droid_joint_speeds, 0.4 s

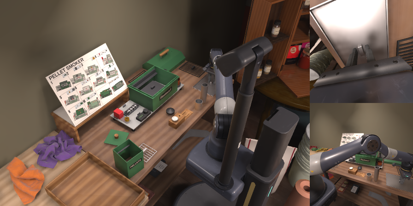R joints 50 78 29 0 73 -147, 490 -507 20, 0 0 -100, 99 12 0, 26. Torso joints 507. Base. Camera -396 919 1278, 53 -52 -66, -71 -71 -1

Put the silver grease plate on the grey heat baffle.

[0.00, 0.01, -0.01, 0.00, 0.01, 0.00, 1.00, 0.000, 0.000, 0.000, 0.000]
